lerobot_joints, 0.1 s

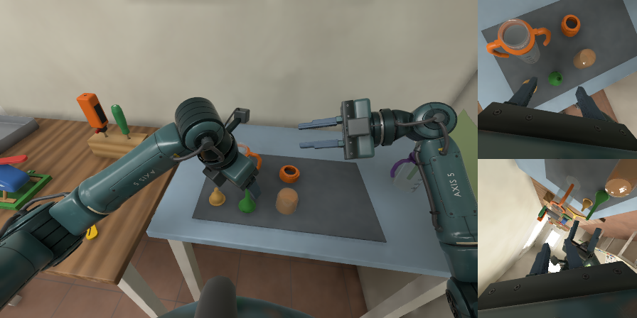R joints 24 32 2 108 -84 81 89, 478 -176 201, 30 91 -30, -71 0 -70, 29. L joints 57 13 -56 108 -128 98 24, 439 -38 109, 26 -32 -91, -77 -64 1, 76. Torso joints 391. Base. Camera 113 -7 472, 74 -6 -67, -8 -100 0
{"right_j1.pos": 24.5, "right_j2.pos": 32.1, "right_j3.pos": 1.8, "right_j4.pos": 107.6, "right_j5.pos": -83.9, "right_j6.pos": 80.9, "right_j7.pos": 89.5, "right_grip.pos": 27, "left_j1.pos": 56.6, "left_j2.pos": 12.9, "left_j3.pos": -56.3, "left_j4.pos": 108.1, "left_j5.pos": -128.3, "left_j6.pos": 98.2, "left_j7.pos": 23.9, "left_grip.pos": 69, "t1.pos": 391.4, "forward.pos": 0.0, "left.pos": 0.0, "turn_left.pos": 0.0}

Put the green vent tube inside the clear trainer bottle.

{"right_j1.pos": 24.5, "right_j2.pos": 32.1, "right_j3.pos": 1.8, "right_j4.pos": 107.6, "right_j5.pos": -83.8, "right_j6.pos": 80.9, "right_j7.pos": 89.5, "right_grip.pos": 27, "left_j1.pos": 56.4, "left_j2.pos": 12.7, "left_j3.pos": -56.7, "left_j4.pos": 107.6, "left_j5.pos": -128.7, "left_j6.pos": 97.7, "left_j7.pos": 23.7, "left_grip.pos": 33, "t1.pos": 391.4, "forward.pos": -0.1, "left.pos": 0.0, "turn_left.pos": 0.0}
